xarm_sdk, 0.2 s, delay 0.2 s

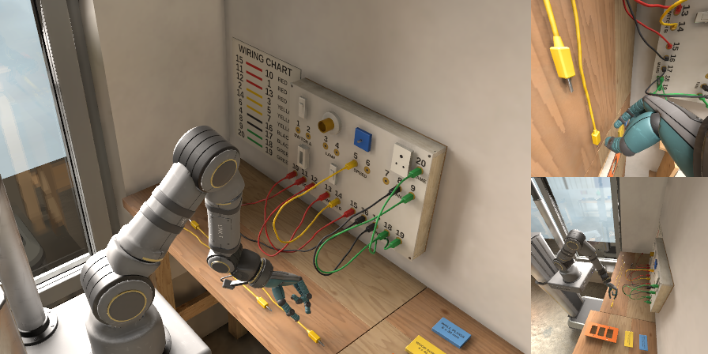R 416 -79 49, 0 -72 -69, 100 0 0, 10, tips 12 23 104, 13 55 106, 5 36 62. Base. Camera -183 -690 993, 52 64 -57, 77 -63 0
arm.set_servo_cartesian([415.8, -79.1, 48.9, -179.8, 46.0, 89.9])
arm.set_gripper_position(105)
arm.move_thumb(12.4, 23.3, 104.3)
arm.move_index(12.5, 55.2, 105.5)
arm.move_middle(5.3, 36.5, 62.1)
base.move(0.0, 0.0, 0.0)

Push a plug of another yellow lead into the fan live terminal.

arm.set_servo_cartesian([418.8, -104.9, 15.1, -179.9, 46.0, 89.9])
arm.move_thumb(11.8, 23.5, 104.5)
arm.move_index(12.4, 55.0, 105.5)
arm.move_middle(5.2, 36.7, 62.2)
base.move(0.1, 0.0, 0.0)
